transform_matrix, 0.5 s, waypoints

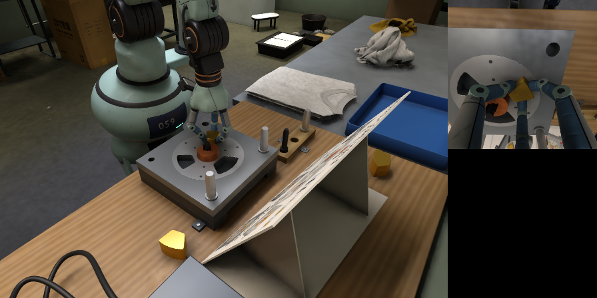R 293 -16 87, 0 0 -100, 37 93 0, 25, tips 0 -21 145, 17 10 146, -19 10 146. Base. Camera 775 -408 533, -58 52 -62, 68 73 -3
matrix: -0.930 0.368 0.001 0.293 0.368 0.930 0.002 -0.016 0.000 0.002 -1.000 0.087; gripper: 0.025; thumb: 0.000 -0.021 0.145; index: 0.017 0.010 0.146; middle: -0.019 0.010 0.146
base: 0.000 0.000 0.000

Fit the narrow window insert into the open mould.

matrix: -0.930 0.368 0.002 0.293 0.368 0.930 0.002 -0.016 -0.001 0.002 -1.000 0.085; gripper: 0.035; thumb: 0.000 -0.027 0.146; index: 0.022 0.012 0.146; middle: -0.024 0.013 0.146
